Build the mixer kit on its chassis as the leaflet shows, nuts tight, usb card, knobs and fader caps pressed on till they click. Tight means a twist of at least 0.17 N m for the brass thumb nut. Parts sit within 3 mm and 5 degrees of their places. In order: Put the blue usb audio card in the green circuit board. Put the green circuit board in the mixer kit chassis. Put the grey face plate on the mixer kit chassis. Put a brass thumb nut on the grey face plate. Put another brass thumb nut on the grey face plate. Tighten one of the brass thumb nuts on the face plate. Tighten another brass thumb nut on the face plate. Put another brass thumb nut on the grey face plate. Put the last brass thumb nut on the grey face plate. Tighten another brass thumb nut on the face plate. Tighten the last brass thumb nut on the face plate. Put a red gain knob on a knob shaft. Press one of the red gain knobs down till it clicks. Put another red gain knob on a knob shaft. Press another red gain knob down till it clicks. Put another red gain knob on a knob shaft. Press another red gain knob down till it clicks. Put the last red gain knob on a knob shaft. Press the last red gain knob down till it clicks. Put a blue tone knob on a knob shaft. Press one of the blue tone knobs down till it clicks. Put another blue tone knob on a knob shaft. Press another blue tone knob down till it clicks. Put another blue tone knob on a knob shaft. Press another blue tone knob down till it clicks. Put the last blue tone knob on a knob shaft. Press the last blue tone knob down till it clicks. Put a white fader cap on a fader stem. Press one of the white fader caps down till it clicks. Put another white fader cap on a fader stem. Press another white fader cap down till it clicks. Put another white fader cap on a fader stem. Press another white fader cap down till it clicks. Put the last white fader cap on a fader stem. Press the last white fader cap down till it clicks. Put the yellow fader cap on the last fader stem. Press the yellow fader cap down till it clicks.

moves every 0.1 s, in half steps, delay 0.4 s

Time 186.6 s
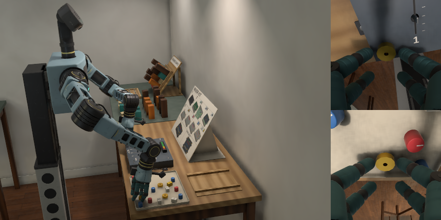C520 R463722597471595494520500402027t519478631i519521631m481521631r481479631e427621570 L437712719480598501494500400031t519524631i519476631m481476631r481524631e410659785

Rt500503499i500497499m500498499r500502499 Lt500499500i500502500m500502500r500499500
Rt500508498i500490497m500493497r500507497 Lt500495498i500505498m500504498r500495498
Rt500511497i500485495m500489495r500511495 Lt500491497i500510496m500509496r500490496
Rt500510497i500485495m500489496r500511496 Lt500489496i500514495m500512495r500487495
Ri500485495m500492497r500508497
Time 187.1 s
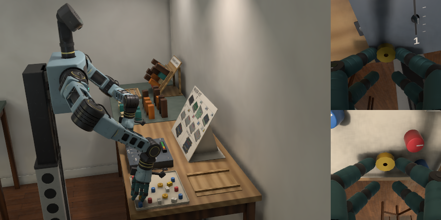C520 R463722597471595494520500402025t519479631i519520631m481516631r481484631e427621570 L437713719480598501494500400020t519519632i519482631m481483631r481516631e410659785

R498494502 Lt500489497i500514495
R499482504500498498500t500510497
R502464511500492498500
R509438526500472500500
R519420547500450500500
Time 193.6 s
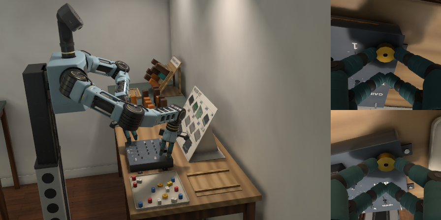C520 R490712672471596503486499401018t518483631i519517631m481507627r481494627e459641614 L446713720520598505478500597018t519516631i519482631m481493627r481506627e426636789

R513500505502640500500 L484500489500640502500
R514500501502640500500 L481500492500640500500e524444484
R515500499500640500500 L480498496500640500500e525448478
R513500495500640500500 L480498500500640500500e518468481
R512500492500640498500 L481500504500638502500t500491496i500516494e516478481
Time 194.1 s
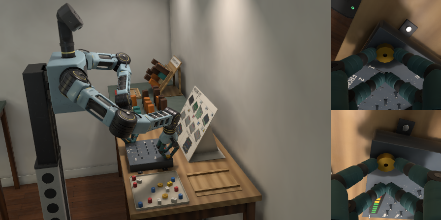C520 R493712675490596527405499469018t518483631i519517631m481507627r481494627e453643603 L444713716512598485578500563018t519516631i519482631m481493627r481506627e429625791

R508500489500640498500 L482500509500640502500
R507500487500636498500 L484500511500636502500
R504500489500618498500 L487498512500616502500
R502500490500594500500t500506498i499488496m500497499r500503499 L490498510500592500500t500492498i500511496m500503499r500497499
R500500492500564500500t500502500i500496499m500499500r500501500 L494498509500562500500t500497499i500503499m500501500r500499500e509494484
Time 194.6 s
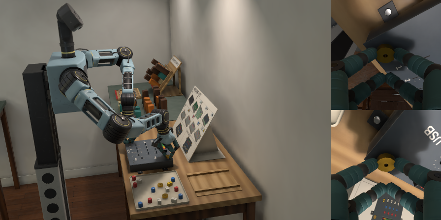C520 R497712674520596521430499571018t518483631i519517631m481507627r481494627e448646597 L440713715492598482591500459018t518516631i519482631m481493627r481506627e433616787

R499500496500540500500t500499500i500501500m500501500r500499500 L496498507500536500500t500501500i500498500m500499500r500501500e512480482
R498500498498520500500t500497500i500503500m500503500r500497500 Lt500503500i500496500m500497500r500503500
R498500502496502499500t500495500i500505500m500505500r500495500 L498498498500496500500t500504499i500494500m500495500r500505500
R497498505496470499500t500494500i500505500m500510502r500489502 L499498494500466500500t500504499m500490502r500512502e491518516
R496494509498438500500t500497500i500503500m500511503r500489503 L500496492500436500500t500503500i500497500m500490503r500512503
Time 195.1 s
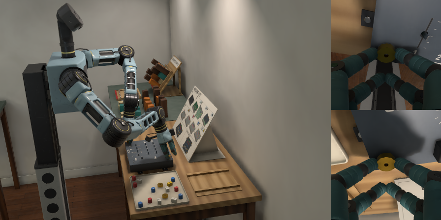C520 R498712671529596502500498600019t518483631i519518631m481507627r481493628e446653603 L438713718482598492536500407019t518518631i519483631m481492627r481506628e437613782

R496494511500404502500i500501500m500510503r500490503e504468470 L504496491500402500500t500501500i500499500m500491503r500511503
R493492513500380502500m500507502 L508494489500378500500m500494502e477520534
R489494512500366502500i500499500r500496501 L512496490500366500500m500496501r500504501e474526536
R487498512500360502500 L516498493500362500500e475530534
R486498509500360502500 L517498497498360500500
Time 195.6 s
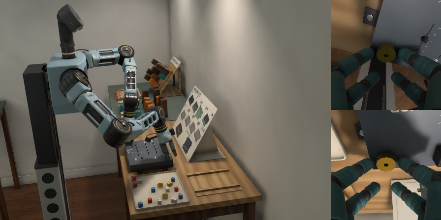C520 R498712672529596505481500598031t518477631i519524631m481517629r481483630e446653602 L438713717484598489556500417030t518524631i519477631m481482629r481517630e436613783

R484498507500360502500m500501500r500499500 L516500501498358500500r500501500
R483498503498360502500 L513500505498358500500m500499500
R482498500498358500500 L513500509500360500500
R482498496498358500500 L512500513500360500500
R483498493498358500500 L509500514500360498500
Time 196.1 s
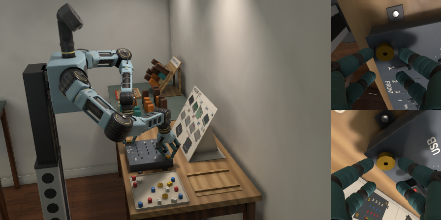C520 R495712675508596526405500531030t518477631i519523631m481522631r481478631e449645598 L442712715502598481600500509030t518523631i519477631m481478631r481522631e431618790

R486498489498360498500 L505500517500358498500e490548490
R489498485498360498500 L500500518500358498500e493546484
R491498484498360498500 L496500518500360498500e494546480
R495498483498360498500 L493500517500360500500e490548480
R499498484500360498500 L489498514500360500500e488548479
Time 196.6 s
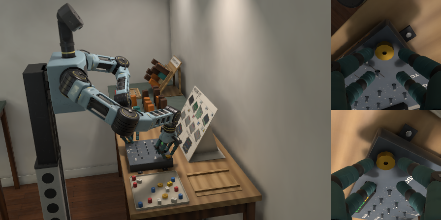C520 R491712674481597517431500428030t518477631i519523631m481523631r481477631e455642605 L446712718518598493536500593030t518523631i519477631m481477631r481523631e426630792

R503498484500360498500 L485500513500360498500e494538480
R507500485500360498500 L482500511500360498500e493534482
R509498487502360498500 L480498506500360498500e487536483
R512498490502360498500 L479498502500360500500e478540485
R514498493502360498500 L480500500500360500500e474540489
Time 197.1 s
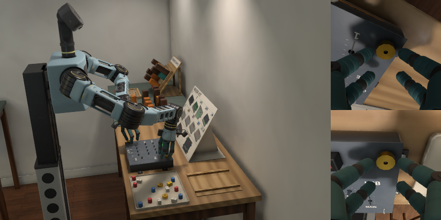C520 R490712670478597492534500406030t518477631i519523631m481523631r481477631e460639613 L445712722513598513431499573030t518523631i519477631m481477631r481523631e424641788

R515498497502360498500 L480500496502360500500e471538492
R516500501502360500500 L481500492502360500500e469538494
R515502505502360500500 L484502489500362500500e464536497
R513504509502364500500t500504500i500495500m500496500r500504500 L489504485500364498500t500496500i500505500m500504500r500495500e461534500
R508504510502384502500 L491506486500382500500
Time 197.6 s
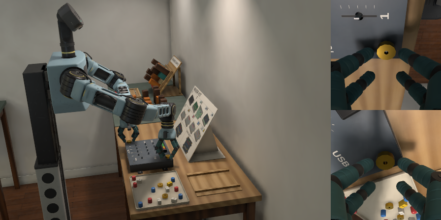C520 R493712667498598479599500489030t518477631i519523631m481523631r481477631e462635614 L440712723494598518405499470030t518523631i519477631m481477631r481523631e420650785

R507502507500410502500t500504500i500495500m500496500r500504500 L494504489500406500500t500496500i500505500m500504500r500495500
R503502505500446500500t500504500i500495500m500496500r500504500 L495504493500444500500t500496500i500505500m500504500r500495500
R500500502500476500500t500499500i500499500m500496500r500504500 Lt500498500i500504500m500504500
Rt501500500i500498499m500498500r500502500 L498500500t500501500i500499500m500504500
Rt500504499i500493498m500496499r500504499 Lt500497499i500506498m500504499r500496499
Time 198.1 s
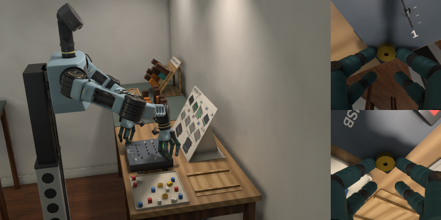C520 R497712669516598488560500580023t518480631i519519631m481520631r481480631e462630610 L437713720480598504477499403023t518520631i519481631m481480631r481519631e412658784

R498500500500500500500t500508497i500487495m500491496r500509496 Lt500493498i500512496m500508497r500491497
Rt500510497i500483494m500488495r500512495 Lt500490496i500516494m500512495r500487494
Ri500484494 Lt500490497m500510496
Rt500510497i500484494r500506498 Lt500489497i500515494m500507497r500493497
Rm500497499 Lt500490497
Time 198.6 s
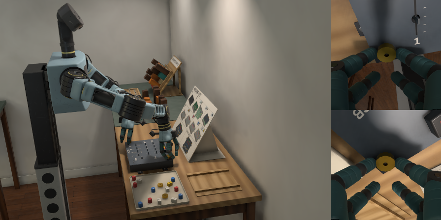C520 R498713670517598491546500589021t518481631i519518631m481515630r481485630e462629609 L437713719480598501494499400021t518519631i519482631m481485630r481514631e409660784

hold
L498498500
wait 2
R495498497500528500500 L498498502500526500500
R493498495500558500500 L499498506500558498500
R487498491500594500500 L502498511500594498500
R485498491500620500500 L505500513500620500500e541468500
R481498494500634500500 L507500514500634500500e543462500
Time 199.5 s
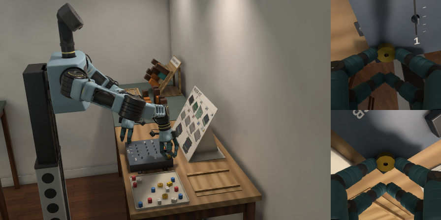C520 R498713670517598491546500589019t518482631i519518631m481507627r481494627e462630609 L437713719480598501494499400018t518518631i519483631m481493627r481505627e409660784

R480500496500638500500 L512498513500638500500e540460502
R480498500500640500500 L515498509500640500500e534462503
R479498502498640500500 L515498505500640500500e531462506
R480498506498640500500 L516498501500640500500e529458508
R482500511498640500500 L515498497500640500500e524458511
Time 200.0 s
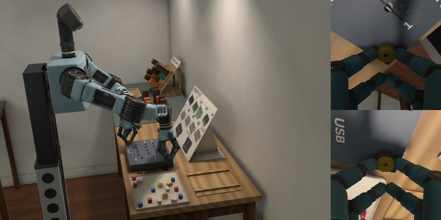C520 R495713668507598482594500535019t518482631i519517631m481507627r481494627e462633612 L439713722486598514429500430018t518517630i519483631m481493627r481505627e416655784

R485500513500640498500 L514498493500640500500e520456512
R489498516500640498500 L512498490500640500500e517454516
R493498517500640500500 L509498487500640500500e513454519
R496500518500640500500 L507498485500640500500e513452517
R500498518500640500500 L503500484500640500500e511450516
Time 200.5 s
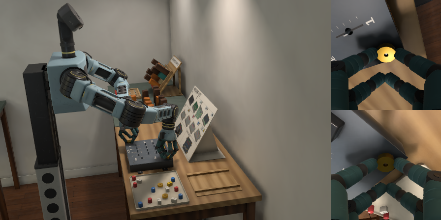C520 R491713669486598485573500431018t518483631i519517631m481507627r481494627e461638613 L443713723507598519406500533018t518517630i519483631m481493627r481505627e423645786

R503498517500640500500 L499498484500640500500
R507500516500640500500 L493498482500640500500
R512500513500640500500 L491498484500640500500
R515498509500640500500 L486498487500640500500
R515498505500640500500 L484498489500640500500e522442490
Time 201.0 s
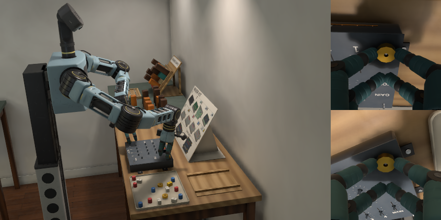C520 R490713673481598506470500405018t518483631i519517631m481507627r481494627e457641609 L446713719520598502489500599018t518517630i519483631m481493627r481505627e426635790

R516498501500640500500 L483498493500640500500
R515498497500640500500 L480498496500640500500
R513498495500640498500 L482498500500640500500e518470481
R512500490500640498500 L481498504500640500500e517482477
R511498488500642498500 L482498507500640500500e517488477
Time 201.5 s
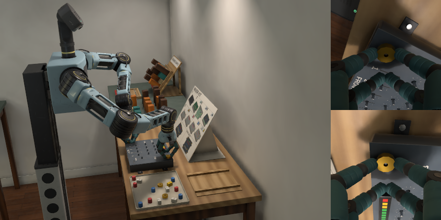C520 R493713676497598519401500484018t518483631i519517631m481507627r481494627e452644603 L444713715511598483584500554018t518517630i519483631m481493627r481505627e429623791

R507498485500638500500 L484500511500636500500e521488467
R505500487500618500500 L487500512500618500500e518490473
R502500488500592500500t500507498i500488496m500498499r500502499 L490498510500594500500t500493498i500512496m500503499r500497499e515490475
R500498492500564498500t500502500i500496499m500499500r500501500 L493498507500564498500t500498500i500504499m500501500r500499500e512488480
R499498496500540498500t500499500i500501500m500501500r500499500e498506508 L495498503500536498500t500501500i500499500m500499500r500501500e516472471
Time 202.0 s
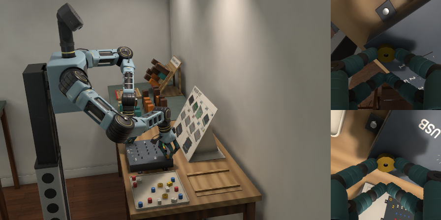C520 R497713674516598511442500582018t518483631i519517631m481507627r481494627e449649603 L439713715490598483586500449018t518517630i519483631m481493627r481505627e434615786

R498498498500516500500t500497500i500503500m500503500r500497500 Lt500503500i500497500m500497500r500503500
R496498499500494500500t500495500i500505500m500505500r500495500 L500498500500496500500t500505500i500495500m500495500r500505500
R497498505500464500500t500496500e500498498 L501498496500468500500t500505500i500495500m500490502r500512502e491514516
R496496509500434500500t500499500m500506501r500493501e505484487 L503496495500436500500t500502500i500497500m500489503r500513503
R495494513500402500500t501500500m500508503r500491503 L504496491500402500500m500491503r500511503
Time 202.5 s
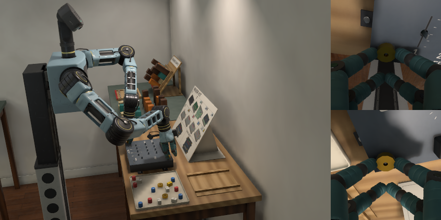C520 R498713671520598499508500600020t518481631i519518631m481507627r481493627e448653606 L437713717482598493535500406020t518518631i519482631m481492628r481506628e438612780

R491492515500378500500m500509503r500491503 L508494489500378500500m500494502e471534545
R489496514500366500500t500499500m500507502r500493502 L512496490500366500500r500504501
R485496513500362500500m500505501r500495501 L513498495500360500500m500498500
R484498511500360500500m500503501 L516498499498360500500
R480498508500360500500m500502501 L516500501498360500500m500499500
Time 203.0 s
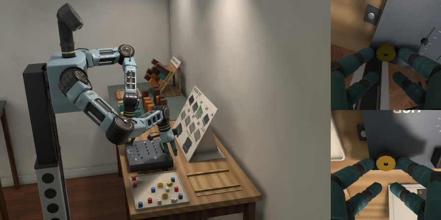C520 R498712673519598505473500596029t518478631i519523631m481514628r481485628e449650604 L438713716485598488563500423030t518523631i519477631m481481630r481519630e436612783

R481498502502360500500 L515500505500360500500
R480498498502360500500 L513500507500358498500
R481498494500358500500 L512500513500358498500
R484498491500358500500 L509500514500358498500
R486498487500360500500 L505500517500360500500e490548490
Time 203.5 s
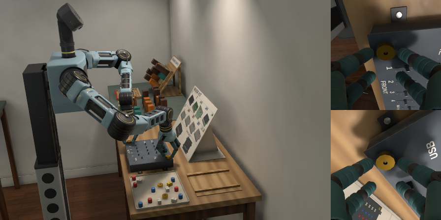C520 R494712676504598519402500521030t518477631i519523631m481522631r481478631e451645602 L442712715504598481598500520030t518523631i519477631m481478631r481523631e429621791

R487498485500360500500 L501500516500360498500e493546484
R491498484500360500500 L496500518500360498500e491546482
R495498483500360500500 L493500517500360498500e490548480
R500498482500360500500 L489500516500360498500e490544480
R502498482500360500500 L485498513500360498500e494536480
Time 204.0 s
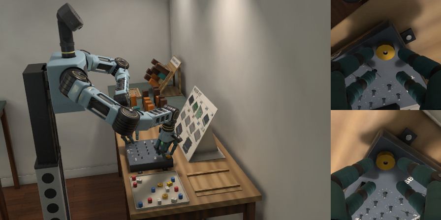C520 R490712674484598512438500421030t518477631i519523631m481523631r481478631e456642606 L446712718518598496525500597030t518523631i519477631m481477631r481523631e425633792

R507498485500360500500 L484498511500360500500e489536482
R511498488500360500500 L480500506500360500500e485538483
R512498490500360500500 L479500502500360500500e478540485
R516498493500360500500 L480500500500360498500e474540489
R517500497498360500500 L478500496500360498500e471540490
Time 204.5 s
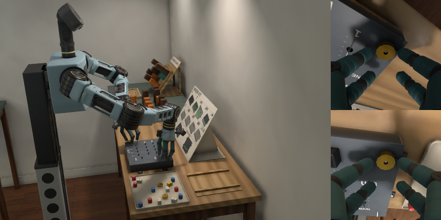C520 R490712670482598492543500410030t518477631i519523631m481523631r481478631e460638612 L444712722512598515424500565030t518523631i519477631m481477631r481523631e423643787

R516500501500360500500 L481500492502360500500e467538493
R515500505500360500500 L484502489500362500500e464536495
R513502509500364500500t500505500i500495500m500495500r500504501 L487504485500364500500t500496500i500506500m500505500r500495500e460534496
R509504508500382500500 L491506486500382500500e464530499
R506502509500406500500t500505500i500495500m500495500r500504500 L494504489502406500500t500496500i500506500m500505500r500495500e469522500
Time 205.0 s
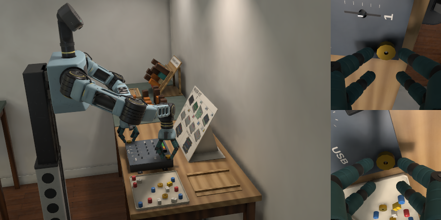C520 R494712667500598480600500499030t518477631i519523631m481523631r481478631e462634613 L440712723492598518408500460030t518523631i519477631m481477631r481523631e418652784

R503500507500444500500t500505500i500495500m500495500r500505500 L497502493502444500500t500496500i500501500m500505500r500495500
R500500502500474500500t500502499i500496499m500497499r500504499 Lt500499499i500504498m500502499r500498499
Rt500506498i500490497m500492497r500509497 L498500500500494498500t500495498i500510496m500507497r500493497
Rt500509496i500484494m500488495r500512495 Lt500492497i500515494m500511495r500489495
Rm500489495r500511495 Lt500491497i500516494m500512495r500488495
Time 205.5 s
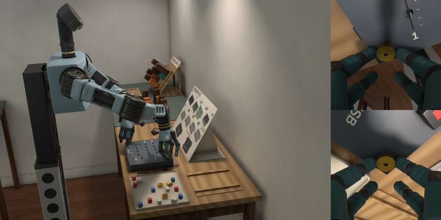C520 R497713669516598489555500583023t518481631i519519631m481518631r481481631e462630609 L437713720480598503483499401022t518519631i519481632m481482631r481518631e410660784

R498500500500506500500t500510497i500484494m500491497r500509497 L498500500500504500500t500490497i500515495
R496500497500528500500i500484494m500496499r500505499 L499498504500528500500m500504499r500496499
R493498495500558500500r500504499 L501498506500558500500
R489498492500592500500 L504500511500592500500t500494498i500511497m500499501r500501501
R485500491500620500500 L507500514500618500500t500493498i500512496m500501500r500499500
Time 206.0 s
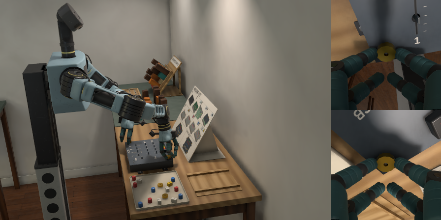C520 R497713670517598491545500589020t518482630i519518631m481507627r481493627e462630609 L437713719480598501494500400019t518518630i519483631m481492627r481508627e408661784

R483500493500634498500 L509498514500634500500t500492498i500514495m500502499r500498499e542464502
R481500494500640500500 L512498511500640500500t500491497i500516494m500504498r500496498e542460506
R480498498498640500500 L515500507500642500500e538458506
R479500502498640500500 L518500504500642500500e533460509
R480500506498640500500 L516498499500642500500e529458510
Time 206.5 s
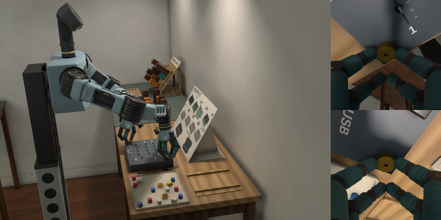C520 R496713668510598484584500555019t518482631i519518631m481507628r481494628e462632611 L438713721483598511446500416020t518518630i519482631m481493628r481507628e413658783

R482500509500640500500 L515498495500640500500e524458513
R485500513500640500500 L514498491500640502500e522456515
R489498516500640500500 L513500488500640502500e519454516
R493498517500640500500 L509500485500640500500e515452517
R494500517500640500500 L506498483500640500500e513452519
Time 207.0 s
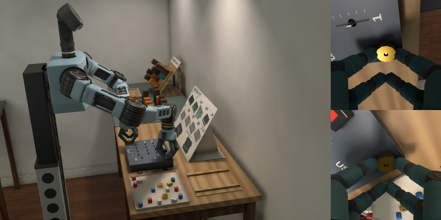C520 R492713668490598483586500449019t518482631i519518631m481507628r481494628e461637614 L442713723503598520401500511019t518518630i519482631m481493627r481507627e421648785

R500500518500640500500 L500498482500640500500e511452518
R503500517500640500500 L497500483500640500500e511450516
R507498516500640500500 L493500482500640500500
R510498512500640500500 L489498484500640500500
R513500509500640500500 L484498487500640500500
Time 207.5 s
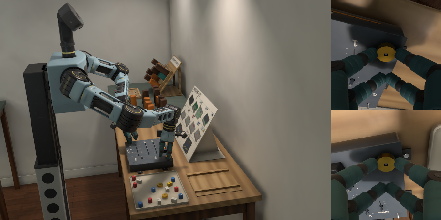C520 R490713672480598501492500400019t518483631i519518631m481507628r481494628e458641610 L446713720519598507467500594019t518518630i519483631m481493627r481507627e425638789

R515500505500640500500 L484500491500640500500
R514500501500640500500 L481500494500640500500e526442483
R515498499500640500500 L480498498500640500500e530442473
R513498495500640500500 L481498502500640500500e526456471
R512500492500640500500 L480498506500640500500e517482477
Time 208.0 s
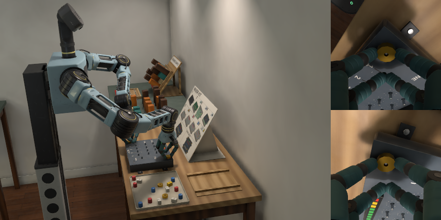C520 R492713676492598518407500463019t518483631i519518631m481507628r481494628e453644604 L445713716514598486570500571019t518518630i519483631m481493627r481507627e428627792

R511500488500640500500 L482500509500640500500e515494478
R507500487500638498500 L485500511500636500500e517492475
R505500487500618498500 L489500512500618500500
R502498490500594500500t500507498i500488496r500503499 L492498511500594500500t500493498i499511496m500502499r500498499
R500498492500564500500t500503500i500496499m500499500r500501500 L495498507500564500500t500498500i500504499m500501500r500499500e512490480
